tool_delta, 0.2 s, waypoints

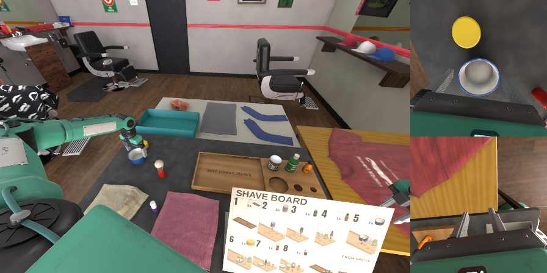R 648 560 235, 0 100 0, -6 0 -100, 45. L -386 645 608, 0 100 0, 91 0 -42, 110. Base. Head 27 41. Camera 699, 0 66 75, 100 0 0

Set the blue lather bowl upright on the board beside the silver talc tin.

R500500500500499500500 L500501515 B500499500 E499500
